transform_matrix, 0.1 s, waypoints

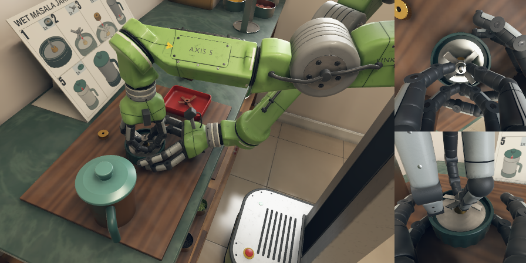R 506 257 41, 90 35 -25, 37 -93 0, 126, tips 19 -73 146, 18 69 147, -18 54 146, -18 -53 146. L 504 273 63, 0 0 -100, -76 -64 0, 13, tips 18 15 146, 18 -14 145, -18 -5 145, -18 6 145. Base. Camera 262 664 568, 20 -67 -71, -93 -35 7
right matrix: 0.236 0.367 0.900 0.506 0.093 -0.930 0.355 0.257 0.967 0.000 -0.253 0.041; gripper: 0.126; thumb: 0.019 -0.073 0.146; index: 0.018 0.069 0.147; middle: -0.018 0.054 0.146; ring: -0.018 -0.053 0.146
left matrix: 0.644 -0.765 -0.002 0.504 -0.765 -0.644 -0.002 0.273 0.000 0.003 -1.000 0.063; gripper: 0.013; thumb: 0.018 0.015 0.146; index: 0.018 -0.014 0.145; middle: -0.018 -0.005 0.145; ring: -0.018 0.006 0.145
base: 0.000 0.000 0.000

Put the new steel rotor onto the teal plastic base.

right matrix: 0.245 0.367 0.898 0.504 0.099 -0.930 0.353 0.253 0.965 0.003 -0.264 0.032; middle: -0.018 0.007 0.138; ring: -0.018 -0.008 0.139
left matrix: 0.686 -0.728 0.004 0.503 -0.728 -0.686 -0.002 0.273 0.004 -0.002 -1.000 0.057; gripper: 0.000; thumb: 0.018 -0.001 0.139; index: 0.018 0.007 0.136; middle: -0.018 0.017 0.133; ring: -0.018 -0.016 0.133
